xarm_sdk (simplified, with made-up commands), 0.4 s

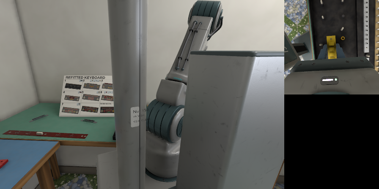R 298 -133 18, 15 38 -91, 93 -38 0, 29. Base. Camera -277 202 445, 90 -32 -30, -34 -94 1
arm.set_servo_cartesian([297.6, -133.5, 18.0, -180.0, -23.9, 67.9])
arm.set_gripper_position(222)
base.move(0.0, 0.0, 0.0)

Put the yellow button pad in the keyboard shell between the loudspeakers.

arm.set_servo_cartesian([297.6, -133.6, 16.2, -180.0, -23.8, 68.0])
arm.set_gripper_position(338)
base.move(0.2, 0.0, 0.0)
